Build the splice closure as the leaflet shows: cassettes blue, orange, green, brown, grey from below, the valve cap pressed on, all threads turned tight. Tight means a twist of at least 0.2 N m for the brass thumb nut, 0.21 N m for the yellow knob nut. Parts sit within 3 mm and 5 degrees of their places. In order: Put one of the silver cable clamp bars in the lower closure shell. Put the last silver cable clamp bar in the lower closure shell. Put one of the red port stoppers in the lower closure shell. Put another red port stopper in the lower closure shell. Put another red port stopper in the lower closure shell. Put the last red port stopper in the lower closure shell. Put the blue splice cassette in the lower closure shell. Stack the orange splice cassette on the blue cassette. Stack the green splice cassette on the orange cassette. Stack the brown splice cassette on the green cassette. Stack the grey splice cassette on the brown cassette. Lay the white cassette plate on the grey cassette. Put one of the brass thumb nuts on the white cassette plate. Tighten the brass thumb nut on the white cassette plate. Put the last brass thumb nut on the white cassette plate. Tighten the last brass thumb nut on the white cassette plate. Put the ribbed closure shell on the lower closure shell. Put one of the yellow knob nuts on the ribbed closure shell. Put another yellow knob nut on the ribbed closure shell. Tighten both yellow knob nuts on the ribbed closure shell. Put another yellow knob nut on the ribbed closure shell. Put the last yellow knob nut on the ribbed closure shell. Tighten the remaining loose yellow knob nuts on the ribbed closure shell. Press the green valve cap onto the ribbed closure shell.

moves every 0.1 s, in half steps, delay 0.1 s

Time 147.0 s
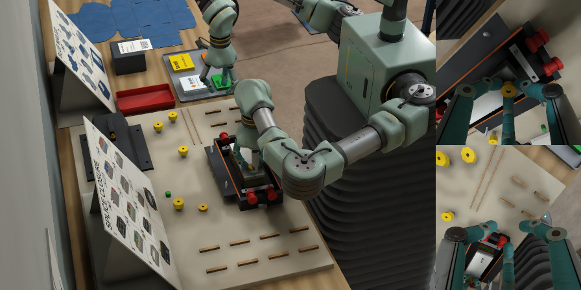C539 R497785667500600500597500526040t500472646i524514647m476514647e516726735 L517803597500600500493500400019t500518646i515490645m486492645e543753532

L502496499500638500500t500495498i493505497m507503497
L502496499500638500500t500494497i492506496m508504496
L502496499500638500500t500492497i490507495m510505496
L502496499500638500500m510506495
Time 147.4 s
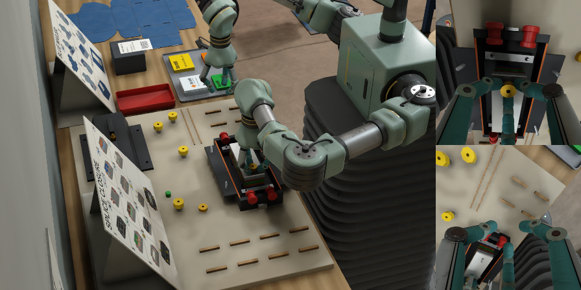C539 R497784667500600500597500526040t500472646i524514647m476514646e516725735 L517803597500600499427500432020t500518646i516490646m486491646e543747532

L502496499500638500500i489507494
L502496499500638500500
L502496499500638500500
L502496499500638500500
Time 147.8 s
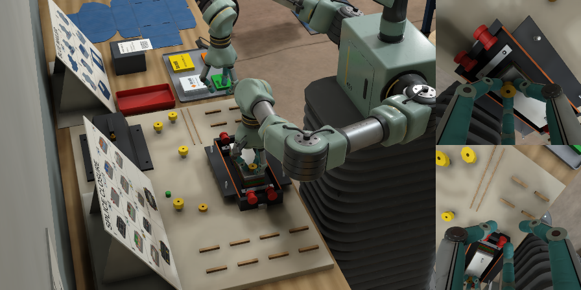C539 R497784667500600500597500526040t500472646i524514647m476514646e516725735 L517803597500600499401500511019t500518646i516490646m486491646e543740532

L500496500500638500500
L500496500500638500500
L500496500500638500500
L502496499500636500500i490509495m511505495
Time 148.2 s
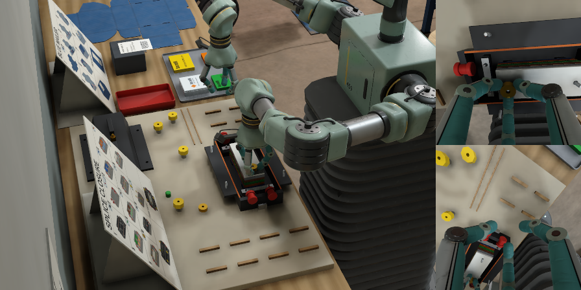C539 R497784667500600500597500526040t500472646i524514647m476514646e516725735 L517803597500600499452501588019t500517646i515490646m485491646e544732533

L502496499500636500500
L502496499500638500500e501482504
L502496499500638500500
L502496499500638500500
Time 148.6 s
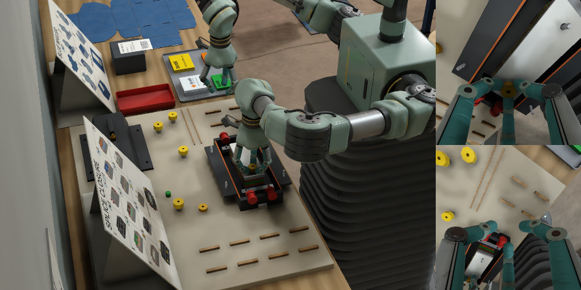C539 R497784667500600500597500526040t500472646i524514647m476514646e516725735 L517803596500600500534501594019t500518646i515491646m485491646e544728534

L502496499499638498500
L502496499499638498500
L503496501499638498500
L502496499500638500500
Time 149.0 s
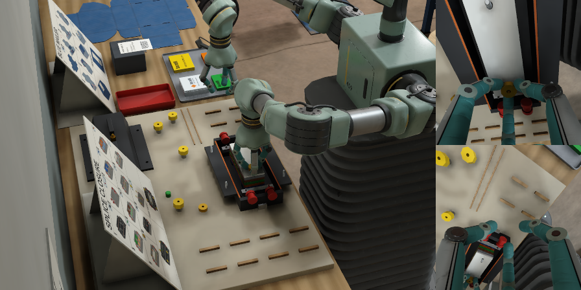C539 R497784667500600500597500526040t500472646i524514647m476514646e516725735 L517803596500600499589500546019t500518646i515491646m485492646e544725535

L502496499500638500500
L502496499500630500500
L502496499500590500500
L502496499500546500500
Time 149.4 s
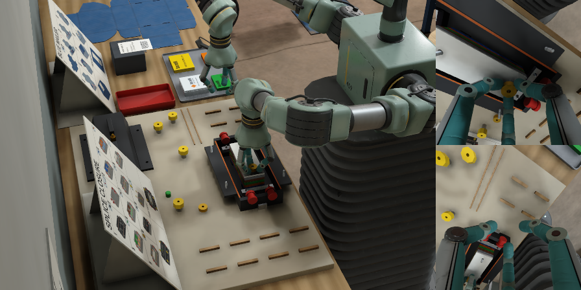C539 R497784667500600500597500526040t500472646i524514647m476514646e516725735 L517803597500600500592500461019t500518646i515491646m485492646e545721536

Lt500493497i492506495m509503496
Lt500495497i494505496m507502497
hold
hold
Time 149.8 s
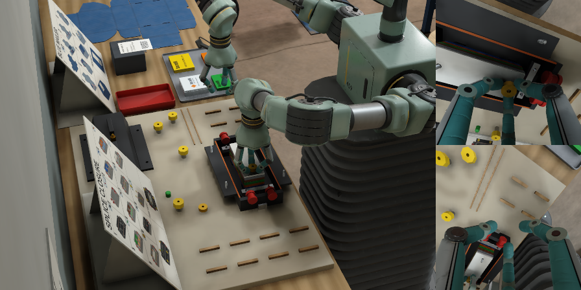C539 R497784667500600500597500526040t500472646i524514647m476514646e516725735 L517803597500600500589500455020t500519646i516491646m485492646e545720537

hold
R503496497
L504494499
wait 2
Lt500496498i495504497m505502498
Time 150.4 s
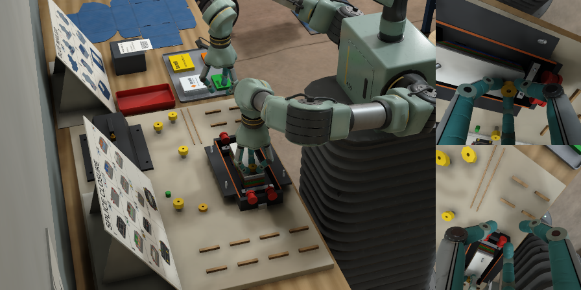C539 R497784667500600500597500526040t500472646i524514647m476514646e516725734 L517803597500600499590500456020t500519646i516491646m485491646e545720536

Lt500499499i498501499m502501499
Lt500501500i501500500m499500500
Lt500502500i502499500m498499500
Lt500503500i503498500m497498500
Lt500503500
Lt500502500m497498500
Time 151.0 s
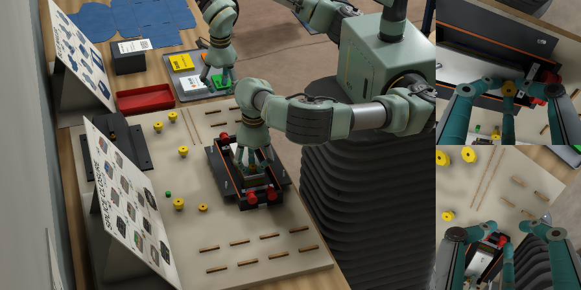C539 R497784667500600500597500526040t500472646i524514647m476514646e516725734 L517802597500600499590500456025t500521646i518490646m483490646e545720536

Li502499500m497498500
L504498499500492500500t500501500
L504498499500452500500m498499500
L504498499500408500500t500501501i501499501
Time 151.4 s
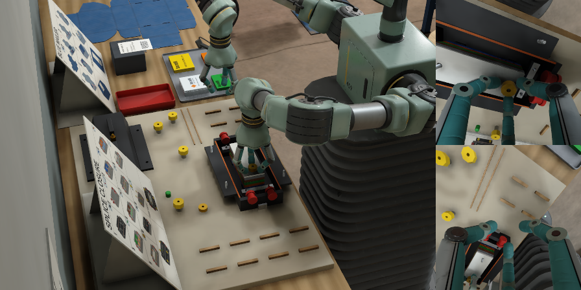C539 R497784667500600500597500526040t500472646i524514647m476514646e516725734 L517802597500600499590500456030t500523646i520489646m480488646e545720536

L502498499501376502500
L502498499501366502500
L504498499501364502500
L504498499500362500500
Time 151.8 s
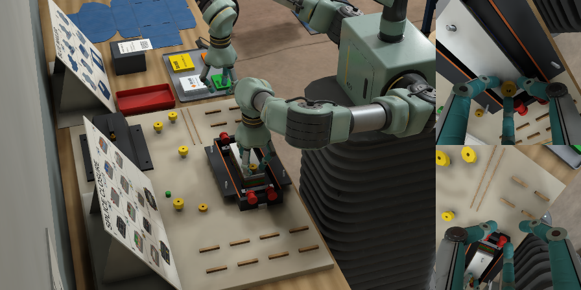C539 R497784667500600500597500526040t500472646i524514647m476514646e516725734 L517802597500600499595500530033t500524647i521488647m479488646e544724535

L502498499500362500500
L502498499501362502500
L502498499501364502500
L504498499501364502500
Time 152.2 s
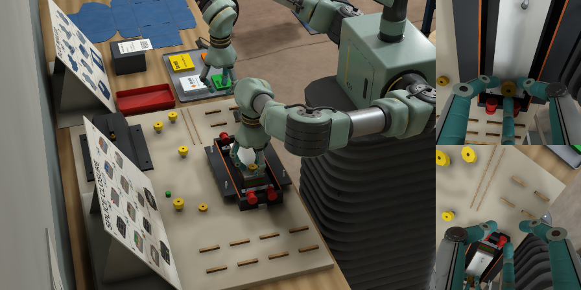C539 R497784667500600500597500526040t500472646i524514647m476514646e516725734 L517802597500600499540501592033t500524647i521488647m479488646e544728534

L504498499500364500500
L502498499501362502500
L502498499501362502500e498538492
L502498499501362502500
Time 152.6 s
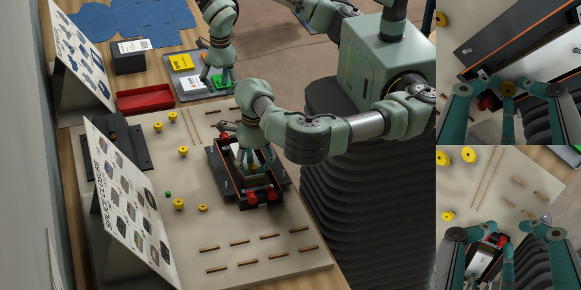C539 R497784667500600500597500526040t500472646i524514647m476514646e516725734 L517802597500600500458500591033t500524647i521488647m479488646e544733533

L504498499500364500500
L504498499500364500500
L502498499500364500500
L502498499500364500500
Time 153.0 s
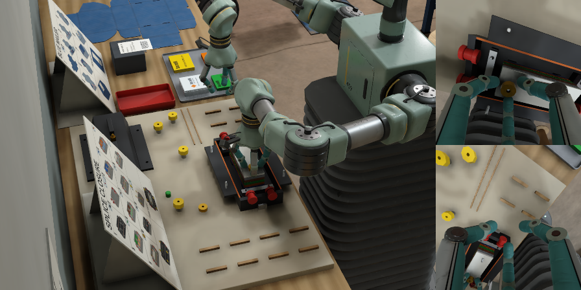C539 R497784667500600500597500526040t500472646i524514647m476514646e516725734 L517802596500600500404500528033t500524647i521488647m479488646e543739532

L502498499500362500500
L504498499501362502500
L504498499501362502500
L504498499500364500500t500496500i496502500m503502500
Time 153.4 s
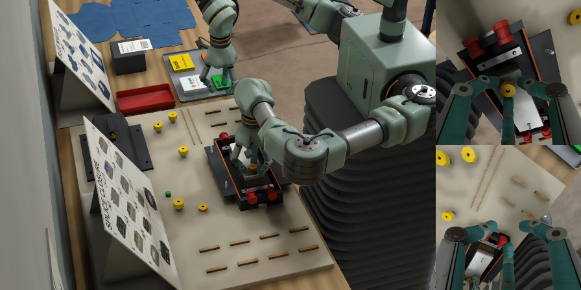C539 R497784667500600500597500526040t500472646i524514647m476514646e516725734 L517802596500600500416500446033t500524647i521488647m479488646e543745531

L502498499500364500500t500495500i495503500m504502500
L502498499500364500500t500495500i495503500m504502500
L502498499500364500500t500495500i495503500m504502500
L502498499500378500500t500499500i498501499m501501500
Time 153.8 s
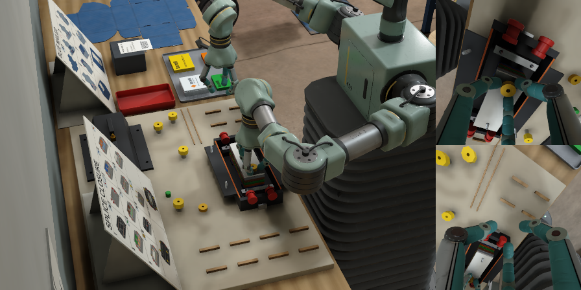C539 R497784667500600500597500526040t500472646i524514647m476514646e516725734 L517802596500600500474500403024t500520647i518490647m482489646e543750532

L502498499500458500500t500496498i493504497m505503498
L503498501500548500500t500492496i489505494m509506495e499494503
L502496499500612500500t500491496i488505494m509506495
L502496499500634500500t500493497i492504496m507503497
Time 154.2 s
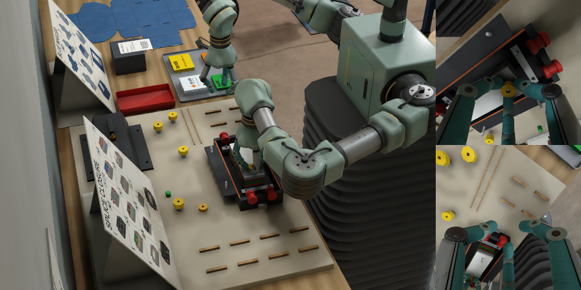C539 R497784667500600500597500526040t500472646i524514647m476514646e516725734 L517803596500600500500500400019t500518646i515492646m484492646e543752532

L502496499500638500500t500492497i491505496m509503497
L503496501500638500500t500492496i490506495m510504495
L503496501500638500500t500491496i489507494m511505494
L503496501500638500500
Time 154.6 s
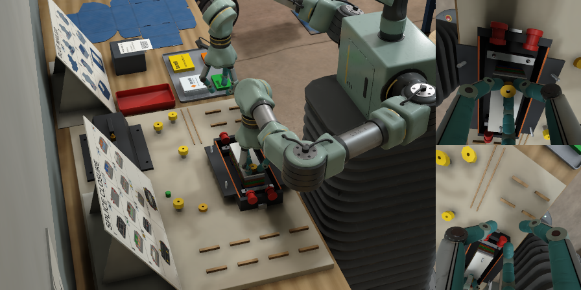C539 R497784667500600500597500526040t500472646i524514647m476514646e516725734 L517803596500600499425500434019t500517646i515491646m484492646e543744532

L502496499500638500500
L502496499500638500500m510505495
L504496499500638500500
L504496501500638500500
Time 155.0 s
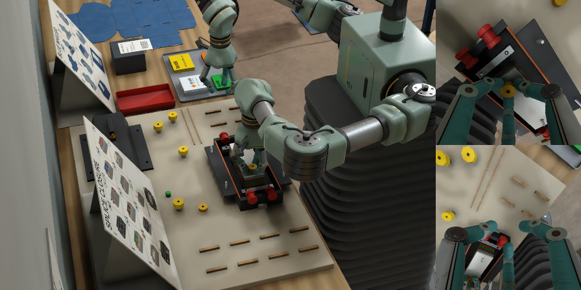C539 R497784667500600500597500526040t500472646i524514647m476514646e516725734 L517803596500600499400500503019t500517646i515492646m484491646e543739532

L504496499500638500500
L504494499499638498500
L504494499499638498500e502478506
L504496499499636498500
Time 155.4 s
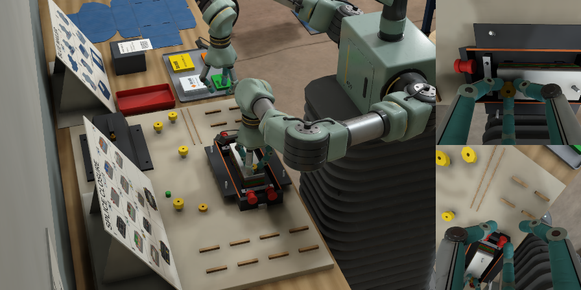C539 R497784667500600500597500526040t500472646i524514647m476514646e516725734 L517803596500600499437500577019t500517646i515492646m484492646e543733533

L504496499502636499500
L504494499502638499500
L504496499500638500500
L502496499500638500500
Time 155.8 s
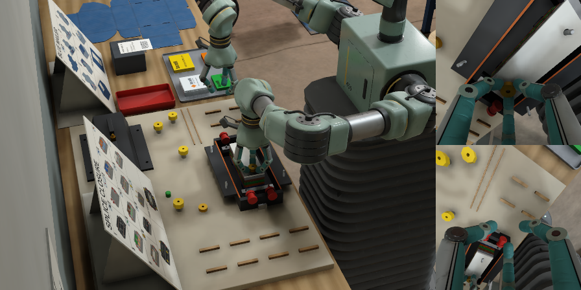C539 R497784667500600500597500526040t500472646i524514647m476514646e516725734 L517803597500600500527500596019t500517646i515492646m484491646e544728534

L501494497500638500500
L501494497500638500500
L501494497500638500500
L502496499500638500500
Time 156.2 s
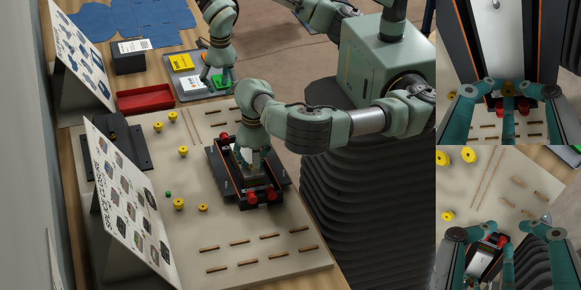C539 R497784667500600500597500526040t500472646i524514647m476514646e516725734 L517803597500600500585500552019t500517646i515492646m484492646e544725535

L502496499500638500500
L502494499500630500500
L502494499500590500500m512504495
L502494499500546500500
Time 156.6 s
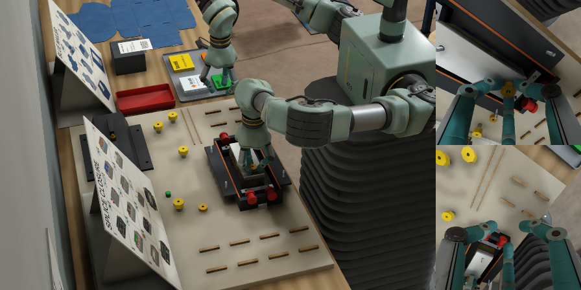C539 R497784667500600500597500526040t500472646i524514647m476514646e516725734 L517803597500600500593500463019t500517646i515492646m484492646e545720536

hold
hold
hold
Lt500493497i492504496m508504496
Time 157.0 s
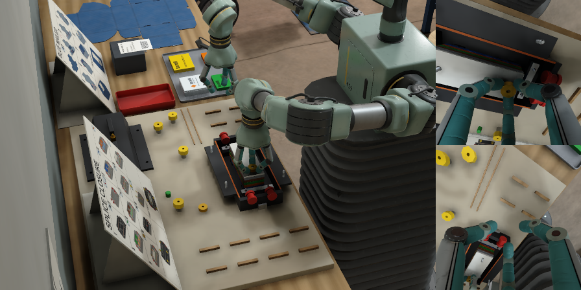C539 R497784667500600500597500526040t500472646i524514647m476514646e516725734 L517803597500600500588500453020t500518646i515492646m484491646e545720536

Lt500498499i497501499m503501499
Lt500501500i501500500m499500500
Lt500502500i502499500m498499500
Lt500503500i503498500m497498500
Lt500504500i504498500m497498500
Li503498500
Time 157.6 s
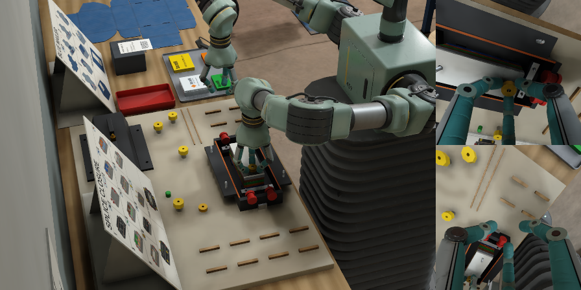C539 R497784667500600500597500526040t500472646i524514647m476514646e516725734 L517802597500600500588500453025t500521647i518491646m482490646e545720536

Li503498500
Lt500501500m499499500
Lt500501500m499499500
L504498499500492500500
L504498499500452500500i500499500
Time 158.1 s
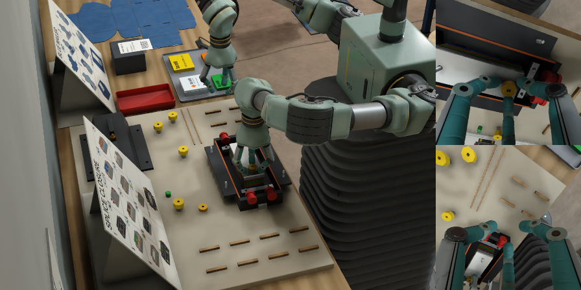C539 R497784667500600500597500526040t500472646i524514647m476514646e516725734 L517802597500600500589500454032t500524647i521489647m479488646e545720536

L502498499500406500500
L501498497501374502500
L501498497501364502500
L501498497501364502500
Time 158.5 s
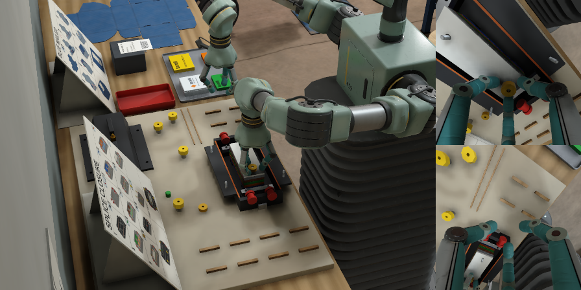C539 R497784667500600500597500526040t500472646i524514647m476514646e516725734 L517802596500600500598500518032t500524647i521488647m479488646e545722535

L502498499500364500500
L502498499500362500500
L504498499500362500500
L504498499501362502500
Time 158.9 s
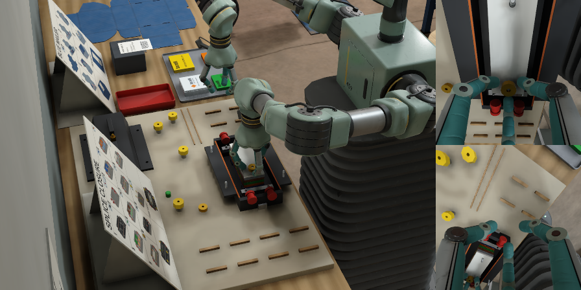C539 R497784667500600500597500526040t500472646i524514647m476514646e516725734 L517802596500600500551500586032t500524647i521488647m479488646e544726534

L504498499501362502500
L502498499501362502500
L502498499500362500500
L502498499500362500500
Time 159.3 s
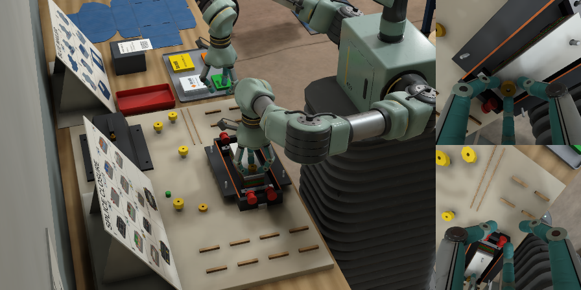C539 R497784667500600500597500526040t500472646i524514647m476514646e516725734 L517802596500600500469500595032t500524647i521488647m479488646e544731533

L502498499500362500500
L502498499500362500500e496540495
L504498499501362502500
L504498499501362502500
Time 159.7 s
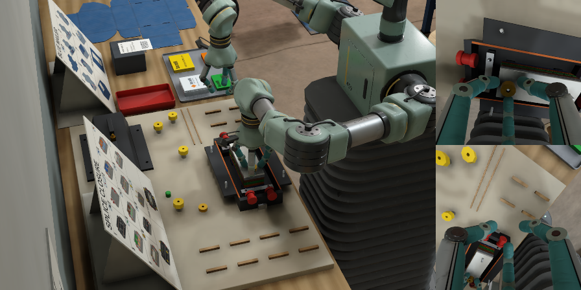C539 R497784667500600500597500526040t500472646i524514647m476514646e516725734 L517802596500600500408500539032t500524647i521488647m479488646e544737532

L504498499500362500500
L503498501500362500500
L503498501500362500500
L502498499500362500500
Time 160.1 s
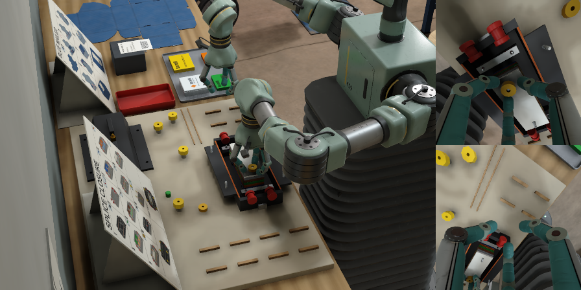C539 R497784667500600500597500526040t500472646i524514647m476514646e516725734 L517802596500600500406500466032t500524647i521488647m479488646e543741531

L502498499500364500500t500495500i496502500m503502500
L502498499500362500500i496503500m504502500
L504498499500362500500t500495500i496503500m504502500
L504498499500362500500t500496500i496503500m504502500
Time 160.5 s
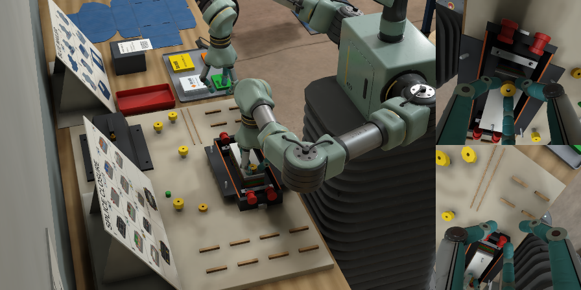C539 R497784667500600500597500526040t500472646i524514647m476514647e516725734 L517802596500600500464500407025t500520647i518490647m482489646e543748532

L504498499500378500500t500498499i497501499m502501499
L502498499500458500500t500494498i493504497m506504497
L502498499500548500500t500491495i489506494m511507494
L502496499500612500500t500491496i490505495m509506495
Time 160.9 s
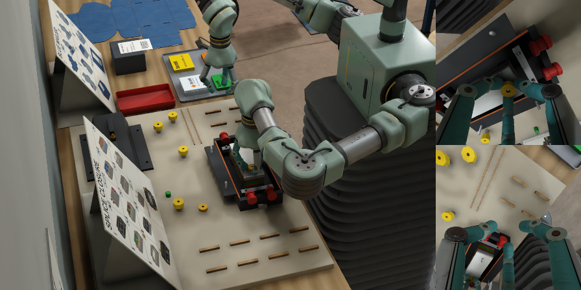C539 R497784667500600500597500526040t500472646i524514647m476514646e516725734 L517802596500600500510500400020t500518646i515491646m484491646e543752532

L503496501500634500500t500493497i493504496m507503497
L503496501500638500500i493505496
L503496501500638500500t500492497i492506496m509503496e500466500
L502496499500638500500t500491496i491507495m511504495
